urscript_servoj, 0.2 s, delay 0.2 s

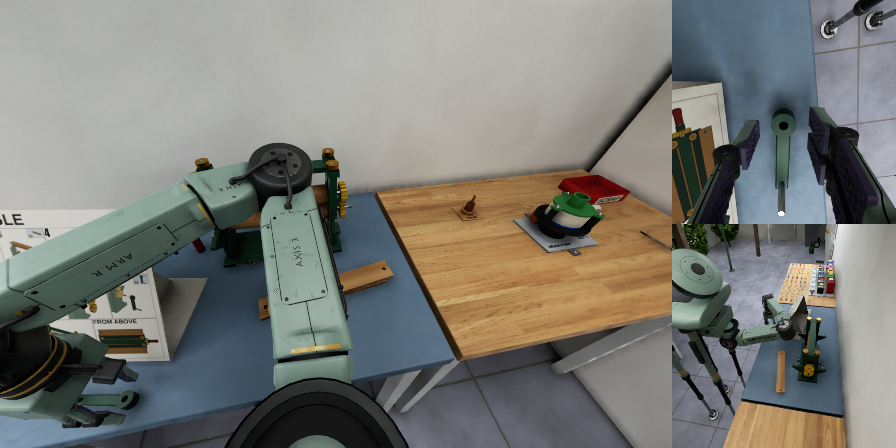R joints 4 106 -82 129 -72 86 -136, 392 326 44, 0 0 -100, -99 15 0, 46. Torso joints 600. Base. Camera 237 -15 514, 72 -13 -68, -18 -98 0
servoj([0.0649, 1.8587, -1.4316, 2.2429, -1.2636, 1.4980, -2.3722])
rq_move(157)
set_torso([0.600])
set_base([0.000, 0.000, 0.0000])

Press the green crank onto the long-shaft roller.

servoj([0.0564, 1.8347, -1.4884, 2.2545, -1.3162, 1.4681, -2.3514])
rq_move(242)
set_base([0.000, 0.000, 0.0001])
